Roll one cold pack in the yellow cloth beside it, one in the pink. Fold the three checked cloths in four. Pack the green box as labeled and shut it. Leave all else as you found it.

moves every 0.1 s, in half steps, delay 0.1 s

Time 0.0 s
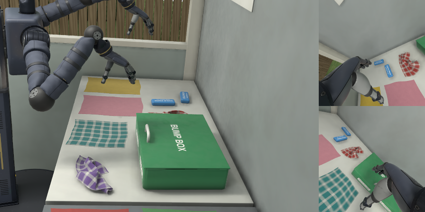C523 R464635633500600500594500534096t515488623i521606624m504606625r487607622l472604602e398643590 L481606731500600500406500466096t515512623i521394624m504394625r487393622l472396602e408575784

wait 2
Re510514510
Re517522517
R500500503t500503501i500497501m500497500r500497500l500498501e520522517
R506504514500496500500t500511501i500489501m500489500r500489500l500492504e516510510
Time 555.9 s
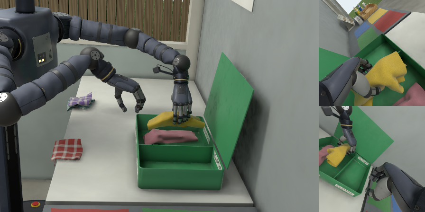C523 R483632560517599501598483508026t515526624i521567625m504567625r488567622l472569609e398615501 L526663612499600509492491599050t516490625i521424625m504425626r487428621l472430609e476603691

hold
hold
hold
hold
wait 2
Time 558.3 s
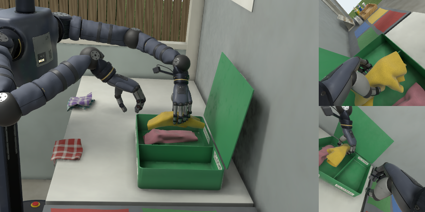C523 R483632560517599501598483508026t515526624i521567625m504567625r488567622l472569609e398615501 L526663612499600509492491599050t516490625i521424625m504425626r487428621l472430609e476603691

hold
hold
hold
Lt501485497i500510499m500508499l500505500
L500502500i500507500m500507499r500501500l500507500
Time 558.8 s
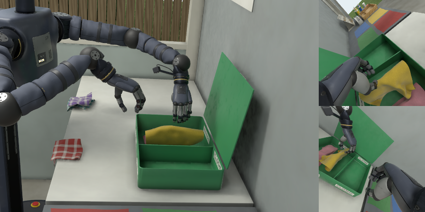C523 R483632560517599501598483508026t515526624i521567625m504567625r488567622l472569609e398615501 L526662612499600509492491599018t516467621i521437623m504431624r488430621l472430609e476603691

Lt499512504i500491503m500497501r500499501l501497500
hold
hold
hold
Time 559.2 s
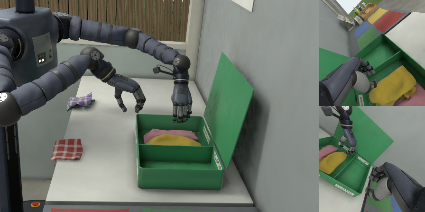C523 R483632560517599501598483508026t515526624i521567625m504567625r488567622l472569609e398615501 L526663612499600509492491599023t516471624i521434625m504432625r488430622l473430610e476604691

hold
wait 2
L499508501t500504500i500496500m500496501r500496500l500495500
L500516503t500512500i500487500m500487501r500488500l500488500
L501526504497500500500t500517500i500483500m500483500r500486500l500483499e500510500
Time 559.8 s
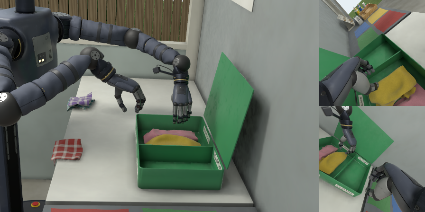C523 R483632560517599501598483508026t515526624i521567625m504567625r488567622l472569609e398615501 L526663612499600509492491599033t515477625i521429626m504429625r488429622l473427609e476604691

L503534506r500487500
L501540507496500499500
L500540506
L500540506496500499500l500501501
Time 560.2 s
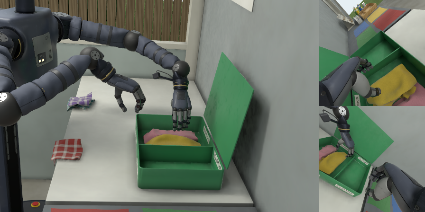C523 R483632560517599501598483508026t515526624i521567625m504567625r488567622l472569609e398614501 L526670613499600507492493599065t515493625i521413626m504413625r488413622l473410609e475607691

L501538504l500501501
L501536504497500500500l499500500
L501534501497500500500
L500534503497500500500l500499500
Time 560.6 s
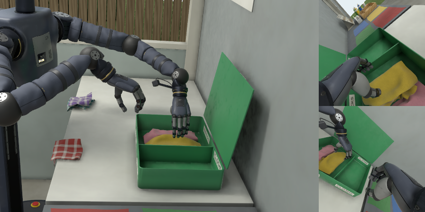C523 R483632560517599501598483508026t515526624i521567625m504567625r488567622l472569609e398614501 L526679614499600504493496600067t515494625i521412626m504412625r488412622l473412609e474614691

L501530501496500499500
L500530503
L500528503497500500500
L500526500497500500500e497510494
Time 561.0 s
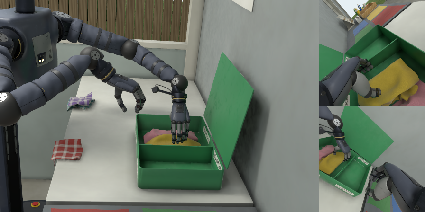C523 R483632560517599501598483508026t515526624i521567625m504567625r488567622l472569609e398615501 L527685614500600502492498600067t515494625i521412626m504412625r488412622l473410609e473617691

L500522500497500500500
L500516500
L499512499
L500506500
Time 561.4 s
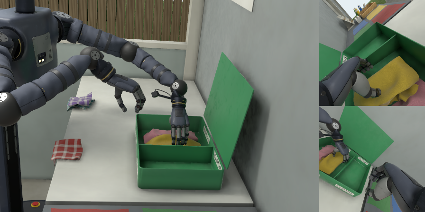C523 R483632560517599501598483508026t515526624i521567625m504567625r488567622l472569609e398615501 L527690614500600500493500600067t515494625i521412626m504412625r488412622l473410609e473619690

hold
hold
hold
L499502501
L499506501
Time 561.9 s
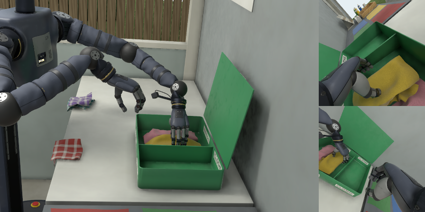C523 R483632560517599501598483508026t515526624i521567625m504567625r488567622l472569609e398615501 L527691614500600500493500600067t515494625i521412626m504412625r488412622l473410609e472620689

L500510503
L500512503
L500514500
L500514500
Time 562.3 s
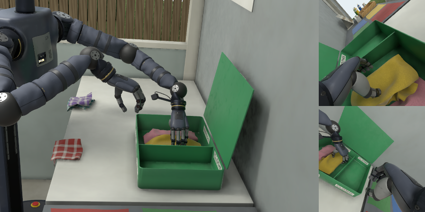C523 R483632560517599501598483508026t515526624i521567625m504567625r488567622l472569609e398615501 L527693615500600501493499600067t515494625i521412626m504412625r488412622l473410609e472621689

L500514500
L500512500
L500510500
L500510500
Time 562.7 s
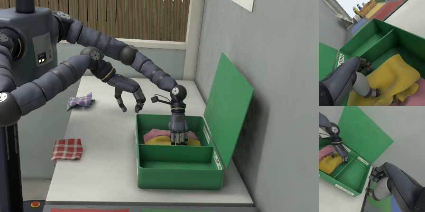C523 R483632560517599501598483508026t515526624i521567625m504567625r488567622l472569609e398615501 L527696615500600500493499600067t515494625i521412626m504412625r488412622l473410609e472623688

L500508500
L500506500
hold
hold
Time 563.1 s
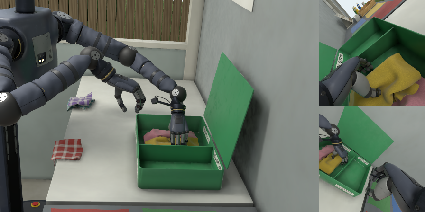C523 R483632560517599501598483508026t515526624i521567625m504567625r488567622l472569609e398615501 L527697615500600500493500600067t515494625i521412626m504412625r488412622l473410609e471624687

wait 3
Lt500499499
hold
L499502501
L499504501
L500508500t500500501
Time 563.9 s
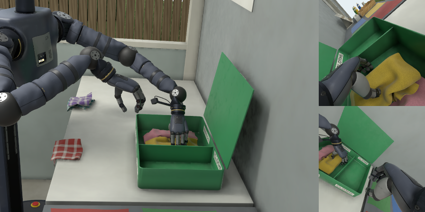C523 R483632560517599501598483508026t515526624i521567625m504567625r488567622l472569609e398615501 L527698615500600501493499600066t515494624i521412626m504412625r488412622l473410609e471624687

L500508500
L499508501
L499506501
L500506503
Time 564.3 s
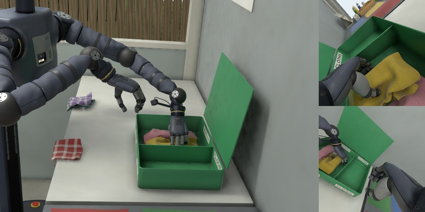C523 R482632560517599501598483508026t515526624i521567625m504567625r488567622l472569609e398614501 L527699615500600501493499600066t515494625i521412626m504412625r488412622l473410609e471625686

L500506500
L500506500
hold
hold
hold
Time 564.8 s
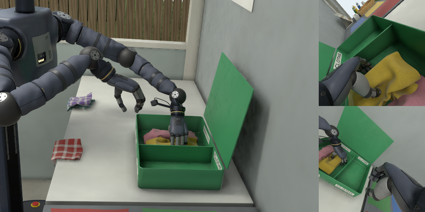C523 R482632560517599501598483508026t515526624i521567625m504567625r488567622l472569609e398614501 L527700615500600501493499600067t515494625i521412626m504412625r488412622l473410609e471625686

Lt500493500i500507500m500508500r500508500l500508500
Lt500489500i500511500m500512500r500512500l500512500
Lt500489500i500511500m500512500r500511500l500511500
Lt500489500i500512500m500511500r500511500l500510500
R500500500 Lt500501500i500505500m500505500r500506500l500505500
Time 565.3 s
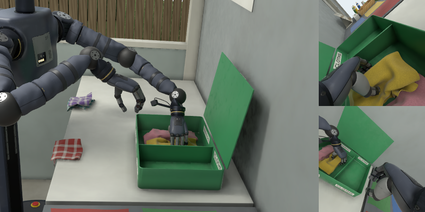C523 R482632560517599501598483508026t515526624i521567625m504567625r488567622l472569609e398615501 L527700615500600501493499600051t515489625i521421626m504423626r488423622l473422609e471625686

Li500507500m500506500r500506499l500504500
Lt500495499i500504499m500502499r500505499l500503500
Lt501485499i500508499m500504499
Lt501476497i500512497m500506498r500504500l500503500
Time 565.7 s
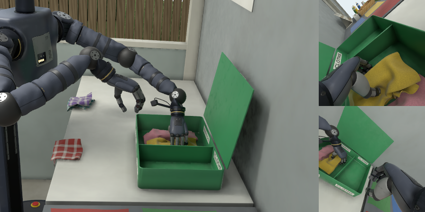C523 R482632560517599501598483508026t515526624i521567625m504567625r488567622l472569609e398615501 L527700615500600501493499600051t515492624i521425626m504426626r487428622l473428609e471625686

Lt501474496i500513497
Lm500507498r500504500
Lt501474496i500514497l500501500
Lr500504499
hold
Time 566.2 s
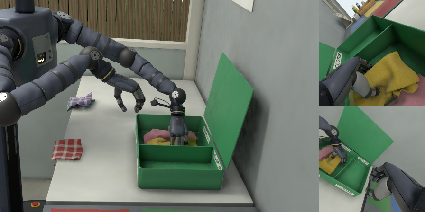C523 R482632560517599501598483508026t515526624i521567625m504567625r488567622l472569609e398615501 L527700615500600501493499600049t515490624i521425626m504427625r487429622l473430609e471625686

hold
Lr501504499
Li499514497
hold
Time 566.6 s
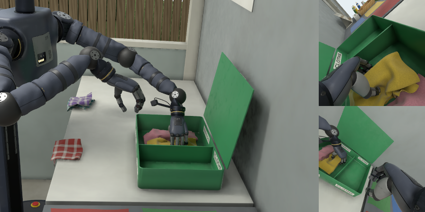C523 R482632560517599501598483508026t515526624i521567625m504567625r488567622l472569609e398615501 L527700615500600501493499600049t515490624i521425626m504427625r487429622l473431609e471625686

hold
hold
hold
hold
hold
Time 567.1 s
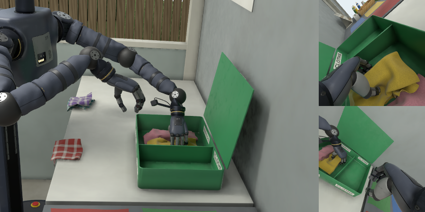C523 R482632560517599501598483508026t515526624i521567625m504567625r488567622l472569609e398615501 L527700615500600501493499600049t515490624i521425626m503427625r487429622l473431609e471625686

hold
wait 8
L499502501
L499500501
L500498500
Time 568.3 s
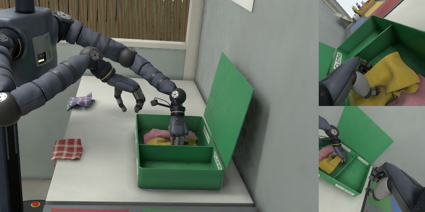C523 R482632560517599501598483508026t515526624i521567625m504567625r488567622l472569609e398615501 L527700615500600501493499600049t516490624i521425626m503427625r487429622l473431609e471625686

L500492500
L500486500
L500482500497500500500i500514497
L499478499496500499500l500501500
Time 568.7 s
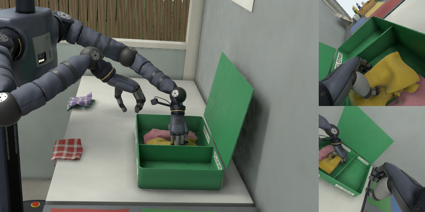C523 R483632560517599501598483508026t515526624i521567625m504567625r488567622l472569609e398615501 L527698615500600501493499600049t516490624i521425626m503427625r487429622l473431609e471624687

L500474497493500499500
L500472497489500500500
L500470497487500501500
L500470497487500499500e501490521
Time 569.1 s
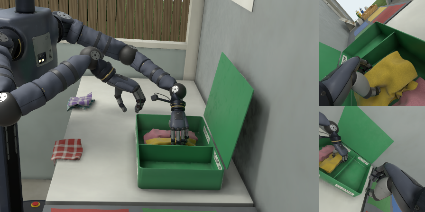C523 R482632560517599501598483508026t515526624i521567625m504567625r488567622l472569609e398614501 L527693614500600494493506600049t516490624i521426625m503427625r487429622l473431609e471623690

L500466494487500499500e500492520
L500468494486500500500e496500518
L500470494483500500500e497504517
L501472496484500499500
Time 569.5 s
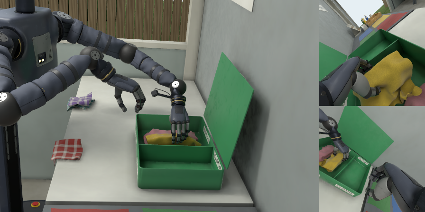C523 R482632560517599501598483508026t515526624i521567625m504567625r488567622l472569609e398614501 L527686613501599484493516598049t516490624i521426625m503427625r487429622l473431609e471623694

L500474494487500499500
L499480496489500500500
L500486497
L499492499497500500500
